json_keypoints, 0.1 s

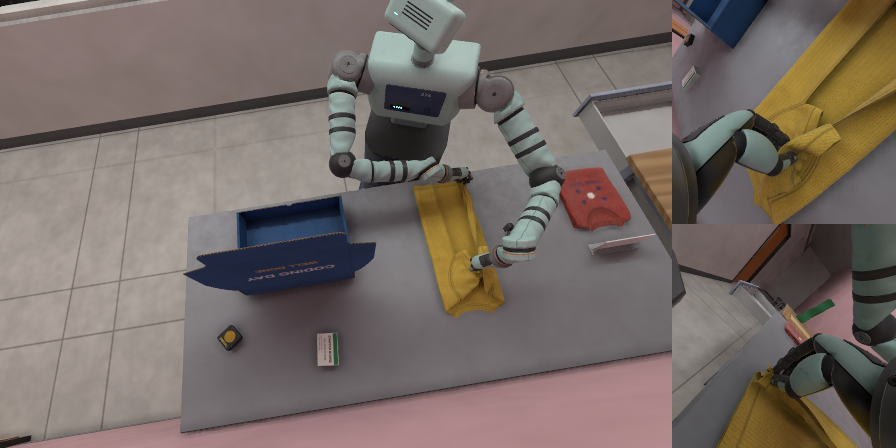R 224 238 836, -13 35 -93, -33 87 37, 0, tips 14 35 103, 19 47 105, 4 48 105. L 543 330 866, -15 36 -92, -34 85 39, 1, tips 13 -34 102, 18 -48 104, 4 -48 104. Base. Camera 928 5 1889, -37 -15 -92, -26 96 -6
{"right": {"points": [239.7, 196.5, 947.4, 227.3, 229.6, 832.3, 220.7, 246.9, 839.7], "thumb": [14.0, 34.9, 102.9], "index": [18.7, 47.2, 105.5], "middle": [4.0, 47.6, 104.6]}, "left": {"points": [560.9, 286.1, 976.3, 539.4, 338.7, 870.2, 546.5, 321.0, 861.9], "thumb": [13.4, -34.4, 102.5], "index": [17.6, -47.5, 104.5], "middle": [3.8, -48.0, 103.7]}, "base": [0.0, 0.0, 0.000]}

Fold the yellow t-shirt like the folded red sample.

{"right": {"points": [242.1, 188.9, 942.4, 228.3, 225.7, 828.5, 221.8, 242.8, 836.6], "thumb": [16.6, 60.5, 89.0], "index": [16.5, 27.5, 96.0], "middle": [3.8, 39.5, 100.2]}, "left": {"points": [566.4, 271.2, 963.9, 543.7, 327.1, 859.6, 550.6, 309.9, 850.9], "thumb": [13.7, -41.0, 100.1], "index": [17.7, -41.8, 102.4], "middle": [3.8, -46.6, 103.1]}, "base": [0.1, -0.1, -0.001]}
